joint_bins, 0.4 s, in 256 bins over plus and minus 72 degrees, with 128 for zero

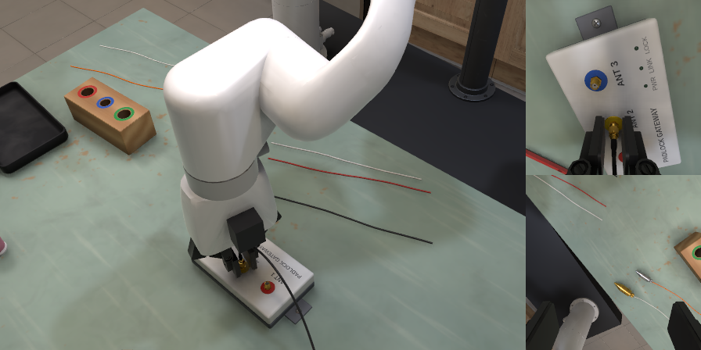R joints 53 -28 -23 112 -1 90 -25, 369 -167 290, -3 17 -99, 84 -53 -12, 89. L joints 76 27 -58 103 25 64 -94, 546 90 61, 0 0 -100, -97 23 0, 15. Camera 751 449 653, -39 -55 -74, -75 65 -9

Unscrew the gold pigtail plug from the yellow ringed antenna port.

128 128 128 128 128 128 128 255 118 122 141 129 119 125 59 42
